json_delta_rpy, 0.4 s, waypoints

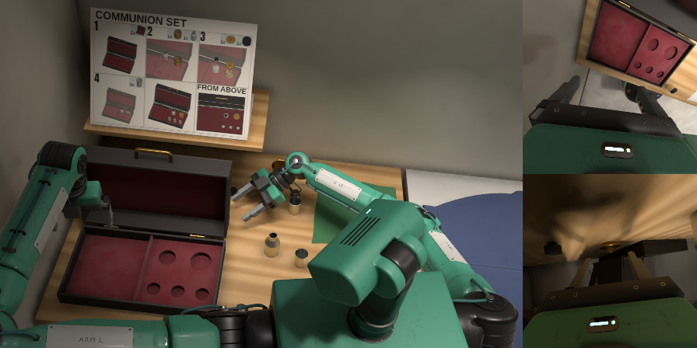R 632 172 50, -28 80 -52, -94 -33 0, 67. L 409 553 299, 0 0 -100, 0 -100 0, 110. Base. Camera -386 285 1355, 66 -11 -75, -9 -99 6

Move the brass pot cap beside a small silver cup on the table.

{"right": {"position": {"x": -20.8, "y": 56.8, "z": -32.2}}, "left": {"position": {"x": 0.1, "y": 0.0, "z": -0.1}, "rotation": {"roll": 0.0, "pitch": -0.1, "yaw": 0.0}}, "base": {"forward": -0.2, "left": 0.0, "turn_left": 0.0}}
